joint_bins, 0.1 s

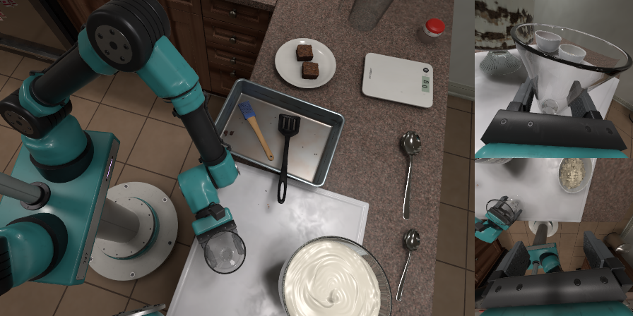R joints -14 14 87 -20 84 17, 551 -294 334, 0 0 -100, 0 -100 0, 94. L joints -14 47 112 127 53 9, 580 -121 78, 50 -86 -9, -87 -50 1, 60. Camera 600 -145 812, -2 35 -94, 100 10 1

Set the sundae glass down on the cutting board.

128 128 128 128 128 128 255 128 128 128 128 128 128 254
